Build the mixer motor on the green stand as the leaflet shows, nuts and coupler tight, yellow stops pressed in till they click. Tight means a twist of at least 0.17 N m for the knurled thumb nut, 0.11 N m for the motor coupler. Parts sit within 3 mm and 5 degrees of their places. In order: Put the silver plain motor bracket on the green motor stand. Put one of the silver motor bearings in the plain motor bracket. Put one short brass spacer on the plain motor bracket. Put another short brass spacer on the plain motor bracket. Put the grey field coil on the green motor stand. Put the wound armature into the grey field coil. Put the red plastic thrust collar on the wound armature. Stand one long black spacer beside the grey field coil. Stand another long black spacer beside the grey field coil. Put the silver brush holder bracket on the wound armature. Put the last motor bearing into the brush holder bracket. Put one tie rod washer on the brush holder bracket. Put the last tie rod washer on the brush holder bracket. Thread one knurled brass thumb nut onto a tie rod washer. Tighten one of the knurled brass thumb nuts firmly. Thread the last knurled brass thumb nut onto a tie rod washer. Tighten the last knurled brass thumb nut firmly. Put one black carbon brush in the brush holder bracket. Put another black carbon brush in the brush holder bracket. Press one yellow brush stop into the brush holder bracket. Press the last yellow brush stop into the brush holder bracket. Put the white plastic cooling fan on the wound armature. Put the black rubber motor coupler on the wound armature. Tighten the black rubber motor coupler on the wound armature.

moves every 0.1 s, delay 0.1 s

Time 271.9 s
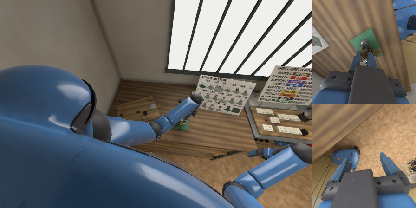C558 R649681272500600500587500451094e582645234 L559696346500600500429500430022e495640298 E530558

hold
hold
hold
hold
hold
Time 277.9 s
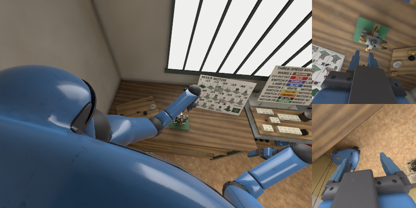C558 R649681271500600500587500451094e582645234 L553689357500600500400500494028e495638303 E530558

L452503500500481500494
L451505498500481500500
L452506498500481500493
L452507499500481501500
L452507500500481501500
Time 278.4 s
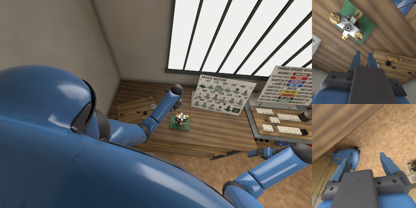C558 R649681272500600500587500451094e582645234 L528690357501600500408501460024e479646295 E530558

L452507501500481501500
L452507502500481500500
L453506503500481500500
L453506504500481501503
L453507505500481501500
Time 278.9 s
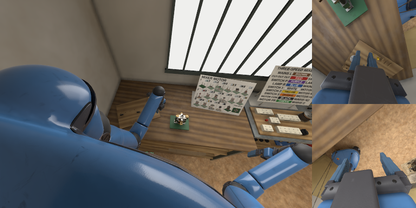C558 R649681272500600500587500451094e582645234 L502694357501600500429501430024e468650286 E530558

L453507507500481500497
L453507508500481500500
L453507509500481501500
L453508510500482501500
L454509510500482501500
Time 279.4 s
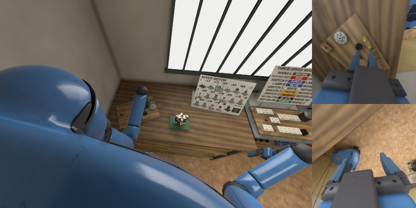C558 R649681272500600500587500451094e582645234 L475698361501600500459500409023e462650283 E530558

L454511510500481501500
L454512509500481501500
L454514508500481501500
L455516506500481501500
L458518503501481501500
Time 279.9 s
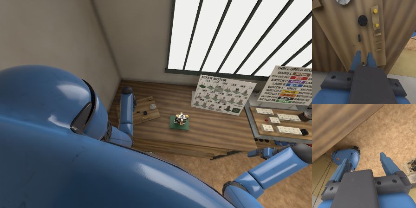C558 R649681272500600500587500451094e582645234 L450704365501600499494500400021e458650286 E530558

L460520500501482500500
L466519497500485500500
L472516496500488501500
L480512497500491501500
L488508497500494501500
